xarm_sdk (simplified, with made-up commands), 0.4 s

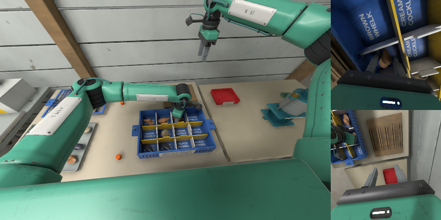R 677 -247 302, 1 0 -100, 100 1 1, 50. L 483 -117 25, 0 0 -100, -87 50 0, 45. Base. Camera 128 -8 580, 61 -6 -79, -9 -100 0
right.set_servo_cartesian([677.4, -246.6, 302.4, 179.6, -0.1, 90.4])
right.set_gripper_position(385)
left.set_servo_cartesian([483.2, -117.0, 24.8, -179.9, 0.1, -119.7])
left.set_gripper_position(345)
base.move(0.0, 0.0, 0.0)

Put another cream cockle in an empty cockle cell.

left.set_servo_cartesian([483.1, -117.3, 63.9, -179.9, 0.1, -119.7])
